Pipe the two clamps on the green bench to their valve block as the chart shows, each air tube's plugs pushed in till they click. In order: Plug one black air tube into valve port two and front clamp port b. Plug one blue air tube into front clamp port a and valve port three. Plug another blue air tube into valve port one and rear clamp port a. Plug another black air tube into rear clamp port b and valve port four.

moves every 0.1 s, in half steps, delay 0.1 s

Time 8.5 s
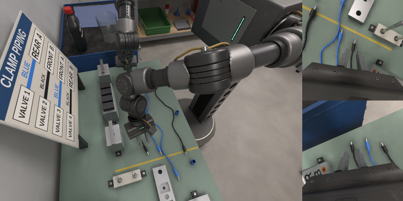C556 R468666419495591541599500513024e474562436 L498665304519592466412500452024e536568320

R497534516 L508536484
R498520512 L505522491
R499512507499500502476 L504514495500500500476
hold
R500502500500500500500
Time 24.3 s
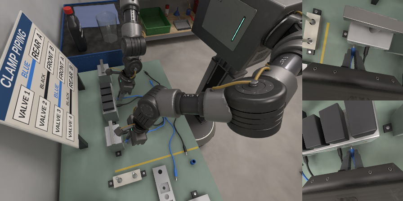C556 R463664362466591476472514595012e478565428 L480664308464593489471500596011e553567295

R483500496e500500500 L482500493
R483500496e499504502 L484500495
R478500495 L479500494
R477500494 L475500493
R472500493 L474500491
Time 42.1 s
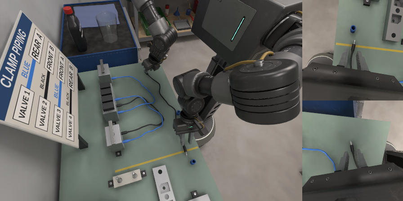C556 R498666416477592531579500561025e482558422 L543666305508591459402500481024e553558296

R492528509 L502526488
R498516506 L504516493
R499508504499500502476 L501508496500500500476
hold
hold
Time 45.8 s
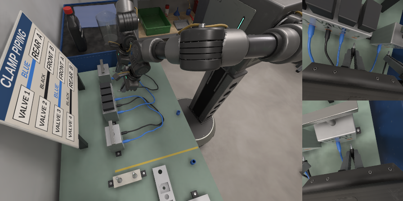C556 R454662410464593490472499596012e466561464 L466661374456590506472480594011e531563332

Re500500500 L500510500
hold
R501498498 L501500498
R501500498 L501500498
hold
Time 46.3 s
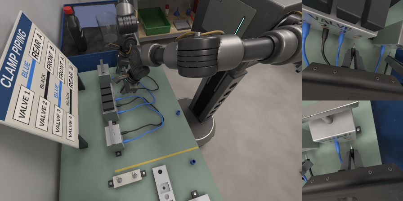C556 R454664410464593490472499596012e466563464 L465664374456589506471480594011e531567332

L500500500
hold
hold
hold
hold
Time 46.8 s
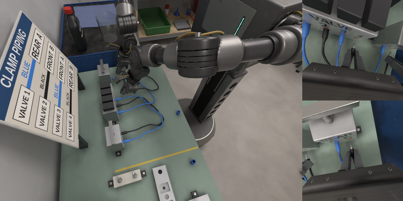C556 R454664409464593490472499596012e466563463 L465664374456589506471480594011e531567332

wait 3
R496498499498498499500 L497498497
R493498496 L493498496
R490500497497500500500 L488498498499502502500
R490500497 L487500497
R488500498 L488500496
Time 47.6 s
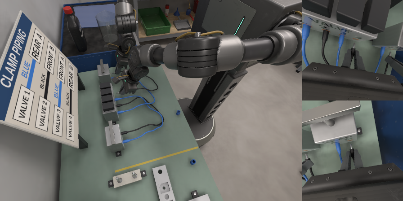C556 R453664409464593489471500596012e466563464 L464664373455589506472480594011e531567332

R490500497 L490500497
R490500497 L490500497
R490500497 L488500496e500514497
R488500496 L488500496e504514493
R488498496 L488500496e501516496
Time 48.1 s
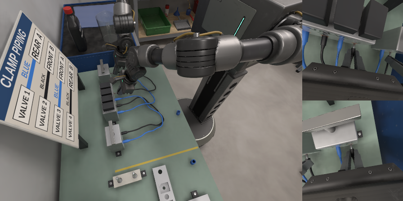C556 R450664408464593489471501596012e466563465 L461664373455589506472480594011e531568333

R487498497 L487500497
R484498495 L484500495
R482500493 L482500493
R482500493 L484500495
R481500492 L479500494
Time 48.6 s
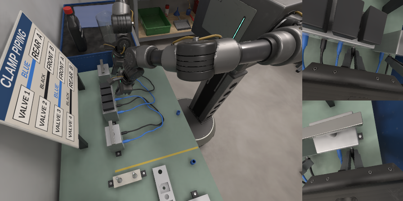C556 R448664408465593489471501596012e466564464 L459664372456590506472480594011e530571333

R476500491 L478500492
R472500490 L474500491
R470500489 L471500492
R472500490 L474500491
L478500492
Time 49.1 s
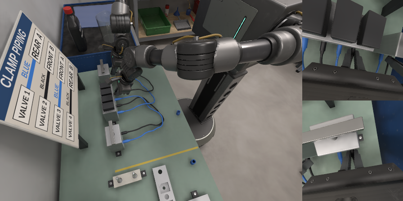C556 R447664407466593489471500596012e466564464 L458664372457590506472480594011e530572334

hold
hold
R485500493 L484500495
R493500496 L493500496
R498500499 L498500499
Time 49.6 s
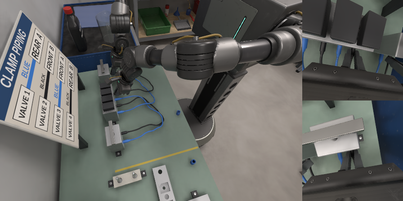C556 R447664407465593489471500596012e466564464 L458664372457590506472480594011e530572334

R504498501 L504500501
R506498499
L506498499
R504498501 L504498501
hold
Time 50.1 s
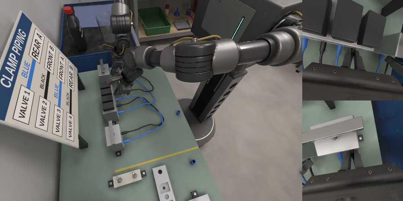C556 R447664407464592489472501596012e465564464 L458664372455589506472480594011e530571332

R506498499500498500500
hold
R506498502
hold
R503498500500500500500
hold
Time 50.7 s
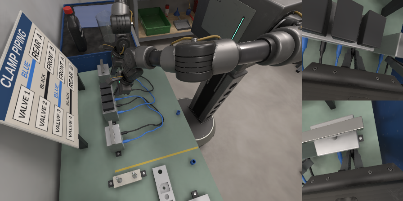C556 R447664407463592488471501596012e466564465 L458664372455589506472480594011e531571333

hold
hold
R503498500500500500513 L506498502500500500513
hold
hold
hold
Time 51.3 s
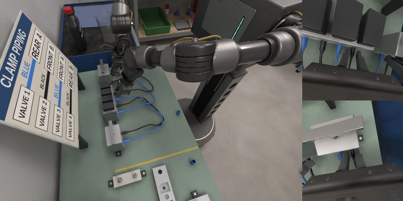C556 R447664407463592488471501596025e466564465 L458664372455589506472480594024e531571333

R503494503500500500510 L503494500501500498510
R511476506 L513478497
R522454511 L527456496
R537432518 L546434494
R547424525 L560426490
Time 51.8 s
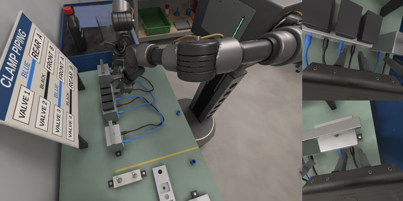C556 R449660408463592488471501596035e466561466 L461660371455589506472480594034e532567330

R553424533501500498500 L570426487
R555434540e513440526 L573436487
R553446543e513446526 L573448487
R548460542e511456524 L565462486
R537474533 L551474488
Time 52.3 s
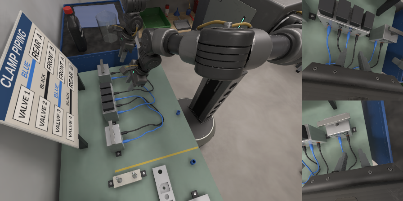C556 R463641417464592488471501596035e469545474 L479642368455589506472479594034e540551317

R524484522 L532486493
R511494509 L515494497
hold
hold
hold
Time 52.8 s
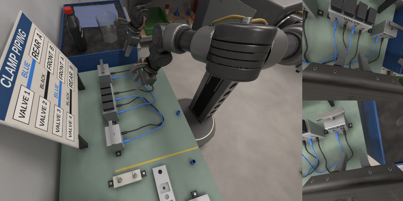C556 R468639421464593488471501596035e470543475 L485639367455589506472480594034e542549314

R502498501
hold
hold
L503500500
hold
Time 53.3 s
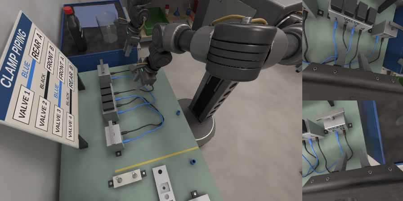C556 R468638421464593489471501596035e470543475 L485639367455589506472480594034e542549315

hold
hold
L500500500
hold
hold
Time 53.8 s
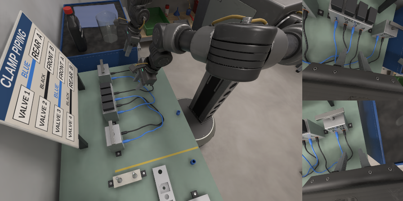C556 R468638421464593489471501596035e470543475 L485639367455589506472480594034e542549314

hold
hold
hold
hold
hold
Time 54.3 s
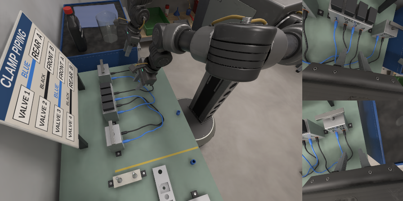C556 R468638421464593489471501596035e470543475 L485639367455589506472480594034e542549314

done
